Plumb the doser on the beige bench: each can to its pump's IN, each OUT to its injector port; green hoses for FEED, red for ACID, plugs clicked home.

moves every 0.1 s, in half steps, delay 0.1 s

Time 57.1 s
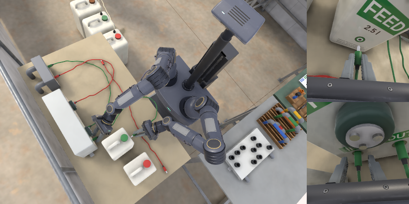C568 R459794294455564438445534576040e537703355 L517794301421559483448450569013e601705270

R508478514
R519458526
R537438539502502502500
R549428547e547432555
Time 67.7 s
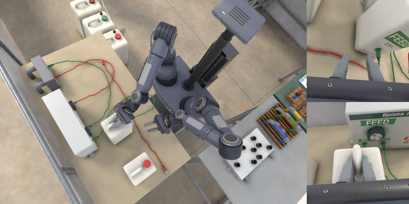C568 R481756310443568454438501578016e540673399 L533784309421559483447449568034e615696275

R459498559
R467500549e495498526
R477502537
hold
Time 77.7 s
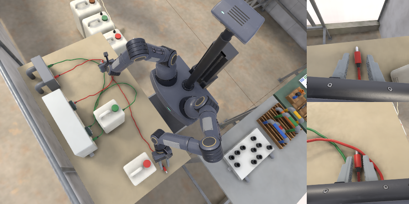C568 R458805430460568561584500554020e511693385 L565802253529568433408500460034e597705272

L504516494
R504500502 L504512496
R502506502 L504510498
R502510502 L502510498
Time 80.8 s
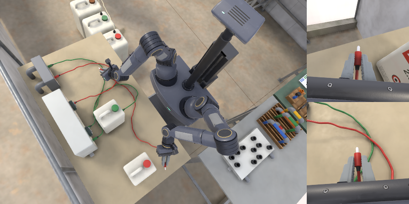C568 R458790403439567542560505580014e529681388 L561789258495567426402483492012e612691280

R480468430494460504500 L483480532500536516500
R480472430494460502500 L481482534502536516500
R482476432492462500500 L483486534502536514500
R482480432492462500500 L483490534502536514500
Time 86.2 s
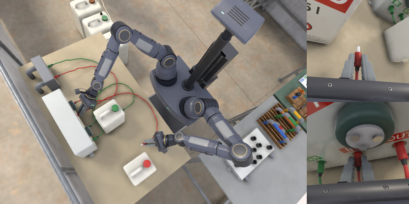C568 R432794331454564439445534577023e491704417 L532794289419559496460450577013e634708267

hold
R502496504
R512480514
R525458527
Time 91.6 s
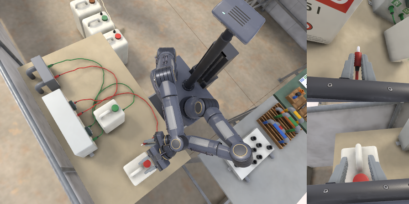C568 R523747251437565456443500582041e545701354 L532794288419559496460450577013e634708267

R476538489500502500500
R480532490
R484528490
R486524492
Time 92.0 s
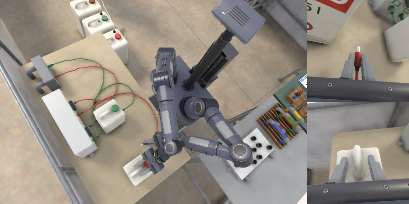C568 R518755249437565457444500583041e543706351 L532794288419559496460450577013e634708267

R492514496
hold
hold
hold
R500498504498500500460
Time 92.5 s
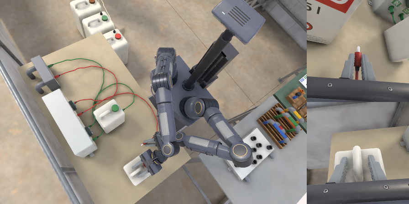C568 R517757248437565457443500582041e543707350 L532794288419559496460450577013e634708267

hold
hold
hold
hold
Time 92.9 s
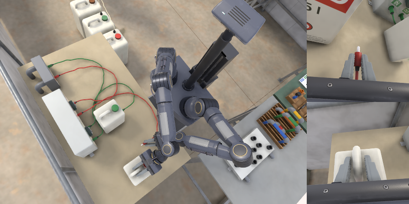C568 R517757248437564456443500582016e543707350 L532794288419559496460450577013e634708267

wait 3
R498494508
R492486514
R481482528500504500500
R465482545500506500500
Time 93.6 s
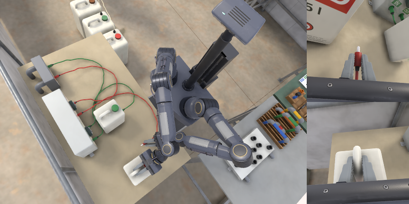C568 R516757248437564456443501582016e541705352 L532794288419559496460450577013e634708267

R455482555502508502500
R453482557500510500500
R451484561502512502500
R451488561502510504500
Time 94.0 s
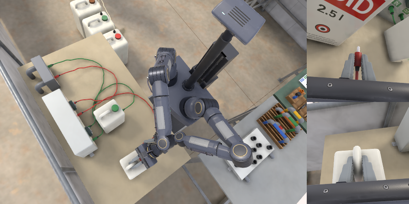C568 R509756258436565459448502585016e536698359 L532794288419559496460450577013e634708267

R453488557502508502500
R459482553498508500500e487474532
R469486543498508500500
R485494528
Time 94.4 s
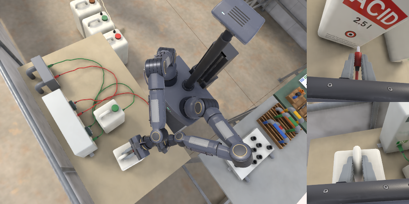C568 R499756269433565464453500588016e533693366 L532794288419559496460450577013e634708267

R496504516
R500512510
R500518508
R498524508
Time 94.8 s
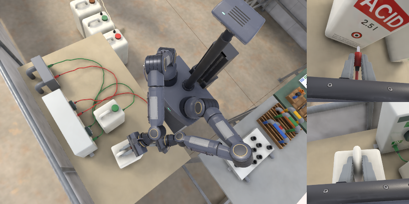C568 R498756271432564465454500589016e533693366 L532794288419559496460450577013e634708267

R498528508
hold
hold
hold
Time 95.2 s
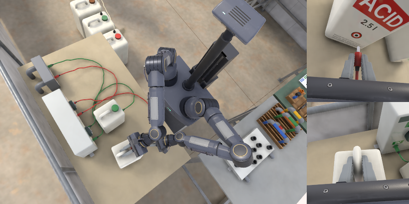C568 R499756270432563464454501589016e533693366 L532794288419559496460450577013e634708267

R500528508 L500498496
R504528502 L500498490500498500500
R506528498502498498500 L500498488
R506526498 L500498490500498500500
hold
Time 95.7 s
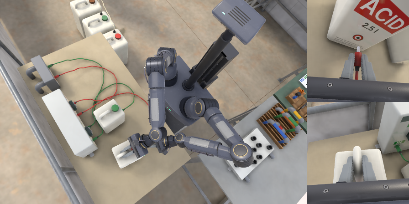C568 R500757269431563464453501588016e534694364 L532794286419559496459450576013e635709267

R502524504
R502524504
hold
L498498500
L488498496502506496500
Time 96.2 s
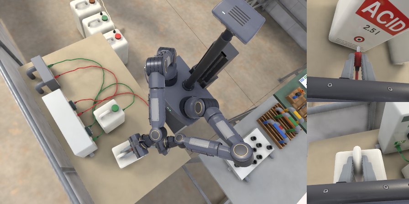C568 R500757269431563463453501588016e534694364 L532794285419559495459450576013e635709267

L480496490506510492500
L480496490504508492500
L486498494
R504524504 L488498494
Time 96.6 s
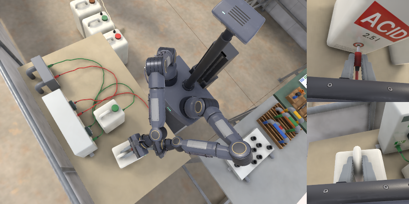C568 R500757269431563463453501588016e534694364 L528794283422563501461450577013e631705269

L486496494
R506524504 L486496494
R506524506 L484496492498498502500
R508524506 L480494490
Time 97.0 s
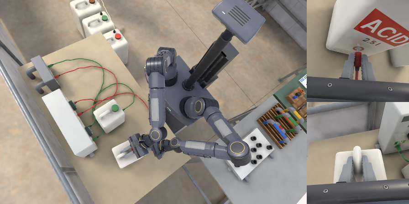C568 R500757269431563463453501588016e534694364 L526794282422563501460450577013e629705269

R510524506 L480494488498498504500
R512524508 L474494487496498506500
L470492483
R516524508 L468492481494496506500
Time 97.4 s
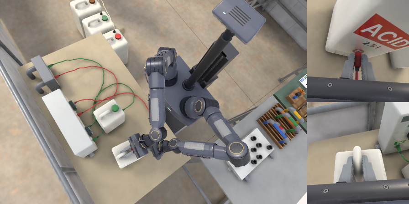C568 R499757269431563464454501589016e534695364 L525794282422563502461450577013e627705268

R518524510 L468490483494494508500
R522524509 L472490483
R524522507 L478490485
R522518505 L488492490496496506500
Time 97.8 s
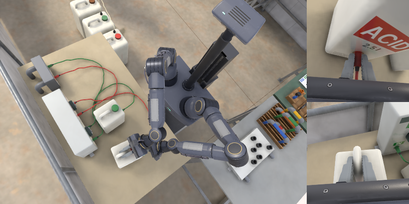C568 R498757269430562464455501589016e534695364 L523794281422563501460449577013e626706268

R518512504 L498494496496498504500
R516502504 L504496500498498502500
R514494504 L510496504498500502500
R512492504
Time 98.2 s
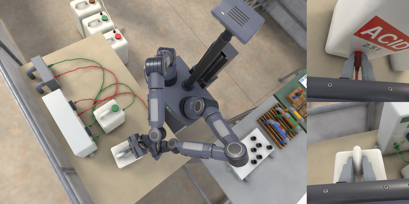C568 R499757269431563465454500589016e534695364 L524794281422563501461450577013e628706268

hold
hold
hold
R502498502500498498524 L502496502500500500527
hold
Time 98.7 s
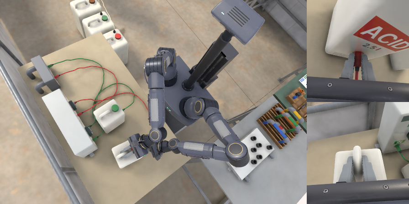C568 R499757269432564464454500589016e534694364 L524794281422563501461450577013e628706268

hold
hold
R502502504
hold
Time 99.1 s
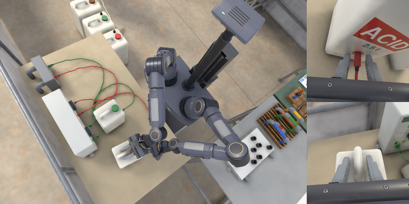C568 R500756268432564464453500588040e533694364 L525793281422562501461450577040e628706268

R502498504 L502498504
R510476510 L512484504
R520450514 L522468503
R524420517 L528460505
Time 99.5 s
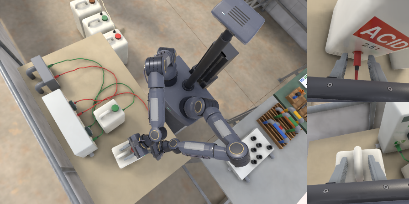C568 R501753269433564464453501588040e534692366 L526792281422563501461450577040e631703270

R519404522 L532462507
R505410536 L532468509
R493434550 L534474511
R480472565 L536478513
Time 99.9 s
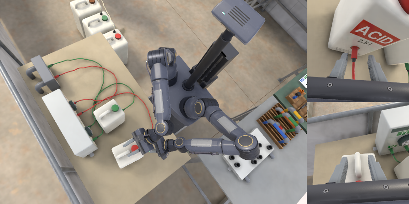C568 R504736274433564464453501588040e534686375 L533784282422563501461450577040e639697277

R472502573 L538480515
R474532569 L536482515
R481546556 L530482513
R489536542 L524484509
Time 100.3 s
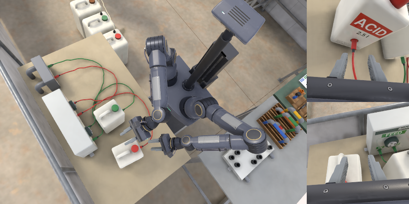C568 R499738288433564464453501588040e531681386 L540781285422563501461450577040e648694284

R495514530 L518486508
L510492506
R500500508
L500498502
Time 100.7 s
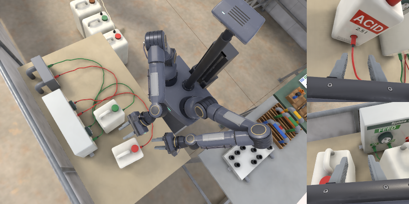C568 R498741293433564464453501588040e531680389 L543779286422563501461450577040e651693287

hold
hold
hold
hold
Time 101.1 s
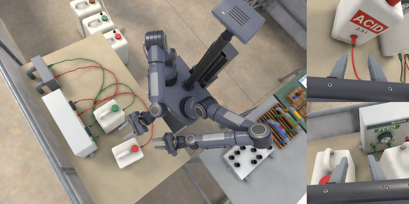C568 R498741293433565464453500588040e531680389 L543779286422563501461450577040e651693287

hold
hold
hold
hold
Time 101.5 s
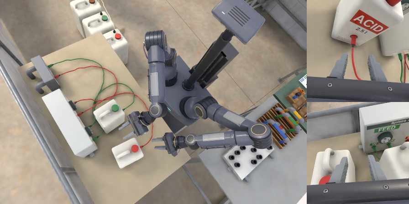C568 R498741293433565464453500588040e531680389 L543779286422563501461450577040e651693287

done
